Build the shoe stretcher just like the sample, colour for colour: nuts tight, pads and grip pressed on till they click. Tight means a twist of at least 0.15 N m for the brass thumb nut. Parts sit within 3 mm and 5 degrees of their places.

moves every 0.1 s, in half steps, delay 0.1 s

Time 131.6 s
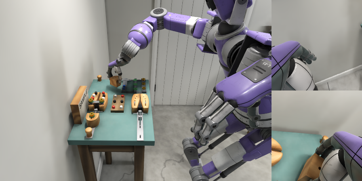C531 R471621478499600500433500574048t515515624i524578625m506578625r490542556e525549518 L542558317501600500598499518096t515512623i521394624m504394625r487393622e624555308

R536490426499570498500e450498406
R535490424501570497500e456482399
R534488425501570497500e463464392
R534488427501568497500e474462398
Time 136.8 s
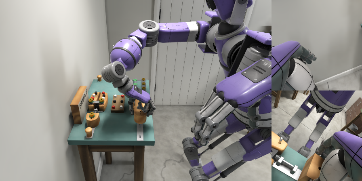C531 R504623409499600498600501499048t515515624i524578625m506578625r490543556e513555467 L542558317501600500598499518096t515512623i521394624m504394625r487393622e624555308

R500510500
R500510500
R500512500
R500512500
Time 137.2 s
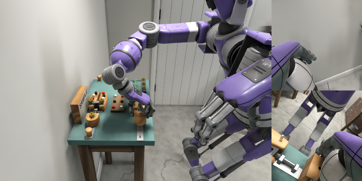C531 R504626409499600498600501499048t515515624i524578625m506578625r490543556e513556467 L542558317501600500598499518096t515512623i521394624m504394625r487393622e624555308

R500510500
R500510500e500516500
R500512500e501522502
R500512500e501518502
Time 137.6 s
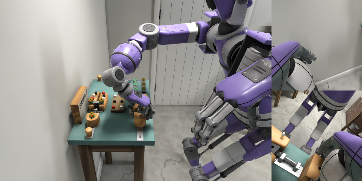C531 R504628409499600498600501499048t515515624i524578625m506578625r490543556e513559467 L542558317501600500598499518096t515512623i521394624m504394625r487393622e624555308

R502512499
R502510499
R500510500
R500508500
